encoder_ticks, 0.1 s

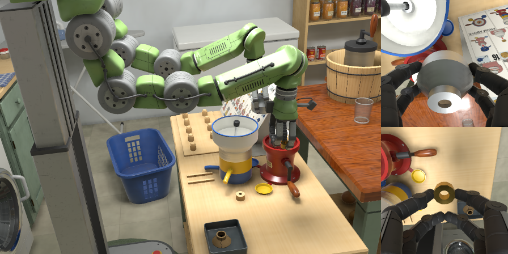R joints 4 15 57 37 122 146 -148, 580 -229 260, -7 1 -100, -7 -100 0, 26, tips 19 -21 147, 18 21 146, -18 7 142, -18 -7 142. L joints -16 17 43 54 131 133 42, 607 47 263, 15 -4 -99, 26 97 0, 66, tips 19 42 146, 18 -40 147, -18 -40 147, -18 42 147. Torso joints 770. Base. Camera 222 -1206 856, 8 88 -46, 99 -13 -7
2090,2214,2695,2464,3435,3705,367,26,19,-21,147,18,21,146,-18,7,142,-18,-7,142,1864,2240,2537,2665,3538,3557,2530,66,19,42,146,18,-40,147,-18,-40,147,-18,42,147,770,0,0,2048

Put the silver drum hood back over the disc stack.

2091,2211,2698,2464,3434,3707,366,10,19,-8,143,17,4,140,-18,4,141,-18,-4,141,1821,2377,2423,2597,3591,3463,2631,51,19,29,146,19,-21,144,-17,-21,144,-17,21,144,770,0,0,2048
